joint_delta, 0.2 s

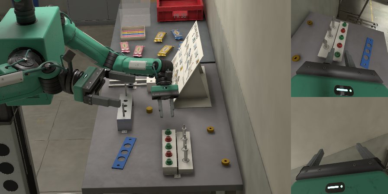R joints 68 123 -51 131 41 -31 -106, 450 -588 567, 96 -28 -7, -28 -96 -6, 110. L joints 37 25 -46 100 -107 68 -37, 565 -12 120, 6 -75 -66, -100 -8 1, 34. Torso joints 705. Base. Camera 558 -1699 1195, -4 86 -51, 100 2 -5

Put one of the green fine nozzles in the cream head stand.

R500500500500500500500500 L508487473466482508483500 B500500500
